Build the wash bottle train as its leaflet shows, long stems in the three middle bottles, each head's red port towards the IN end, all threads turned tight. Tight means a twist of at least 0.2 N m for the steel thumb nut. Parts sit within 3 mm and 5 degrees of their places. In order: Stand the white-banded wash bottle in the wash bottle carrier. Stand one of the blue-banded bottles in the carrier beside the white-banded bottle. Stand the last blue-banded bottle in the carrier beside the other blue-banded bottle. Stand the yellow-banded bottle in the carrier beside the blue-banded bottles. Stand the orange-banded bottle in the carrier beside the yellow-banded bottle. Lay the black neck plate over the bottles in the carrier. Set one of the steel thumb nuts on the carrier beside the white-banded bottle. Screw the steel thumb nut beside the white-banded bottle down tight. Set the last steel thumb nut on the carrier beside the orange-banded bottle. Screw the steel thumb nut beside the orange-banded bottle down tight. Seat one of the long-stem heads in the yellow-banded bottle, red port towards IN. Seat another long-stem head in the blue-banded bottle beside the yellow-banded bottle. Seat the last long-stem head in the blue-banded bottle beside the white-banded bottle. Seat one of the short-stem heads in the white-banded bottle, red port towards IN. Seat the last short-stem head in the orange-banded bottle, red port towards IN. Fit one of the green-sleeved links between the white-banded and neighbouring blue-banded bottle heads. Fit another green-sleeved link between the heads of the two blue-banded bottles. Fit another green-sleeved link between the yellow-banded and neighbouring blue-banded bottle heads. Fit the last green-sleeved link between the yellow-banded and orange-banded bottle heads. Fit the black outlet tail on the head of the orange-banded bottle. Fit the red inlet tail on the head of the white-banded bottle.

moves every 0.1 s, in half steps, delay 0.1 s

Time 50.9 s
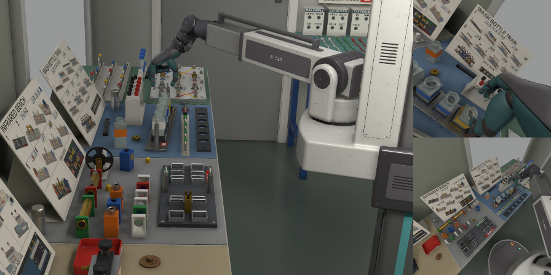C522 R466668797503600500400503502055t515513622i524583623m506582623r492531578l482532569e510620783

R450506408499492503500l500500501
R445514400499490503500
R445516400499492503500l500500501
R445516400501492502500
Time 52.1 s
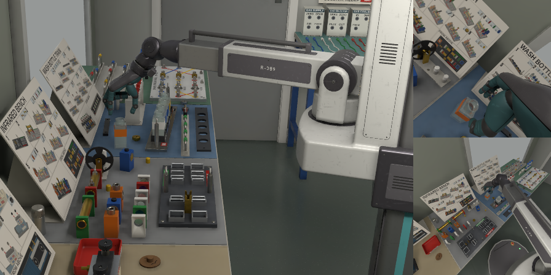C522 R435677742500600501401500486056t515512622i524583623m506583623r492531578l482532570e485626739

hold
hold
R499500503
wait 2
R499500503
hold
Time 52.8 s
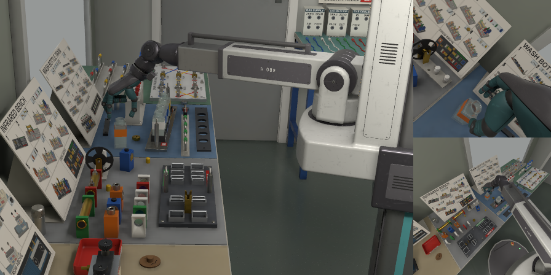C522 R435679741500600500401500486056t515512622i524583623m506583623r492531578l482532570e485628738

R499500503
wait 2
R498514501501500502500
R498528501
R498540501
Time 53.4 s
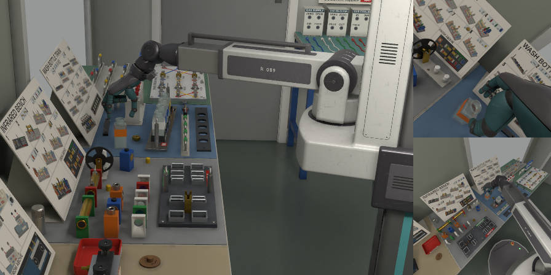C522 R435680741499600501401500486056t515512622i524583623m506583623r492531578l482532570e485629738

R498544501
R500540500
R498528501
R498514501
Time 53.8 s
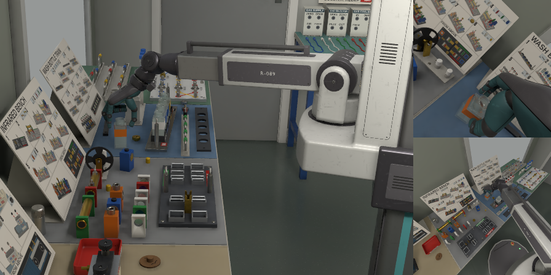C522 R435688741499600501401499486056t515512622i524583623m506583623r492531578l482532570e485636738

hold
hold
Rt500504500m500496500
Rt500505500i500499500m500494500
Rt500505500
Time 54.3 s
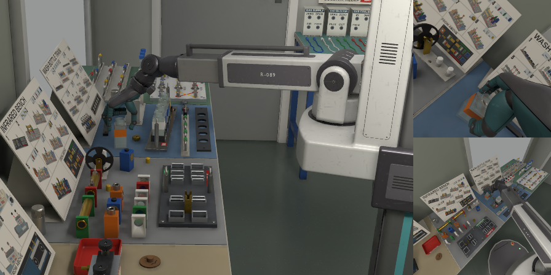C522 R435690741499600501401499486055t515512622i524583623m506582623r492531578l482532570e485638738

Rm500494500
Rm500494500
Ri500499500m500494500
Rt500501500m500494500
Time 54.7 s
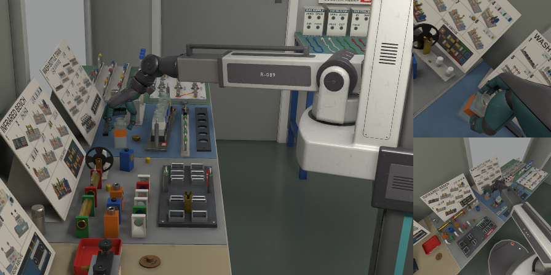C522 R435690741499600501401499486046t515517622i524582623m506574623r492531578l482532570e485638738

Rt500502500m500499500
Rt500503500
Rt500498500
Rt500504499i500502500m500495499
